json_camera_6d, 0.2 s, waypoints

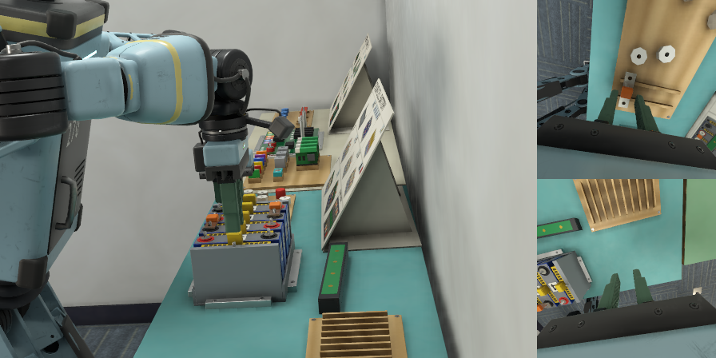R -49 59 1200, 9 97 24, -9 25 -96, 24. L -80 62 1788, 9 96 26, 99 -6 -11, 30. Base. Camera 572, -9 -96 -26
{"right": {"position": [-0.049, 0.059, 1.200], "rotation": [0.992, -0.064, -0.109, -0.090, 0.251, -0.964], "gripper": 0.024}, "left": {"position": [-0.080, 0.062, 1.788], "rotation": [0.094, -0.263, 0.960, 0.991, -0.063, -0.115], "gripper": 0.030}, "base": [0.000, 0.000, 0.000]}

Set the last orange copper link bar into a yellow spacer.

{"right": {"position": [-0.049, 0.059, 1.200], "rotation": [0.992, -0.064, -0.109, -0.090, 0.251, -0.964], "gripper": 0.024}, "left": {"position": [-0.078, 0.077, 1.792], "rotation": [0.085, -0.269, 0.959, 0.993, -0.060, -0.105], "gripper": 0.030}, "base": [0.000, 0.000, 0.000]}
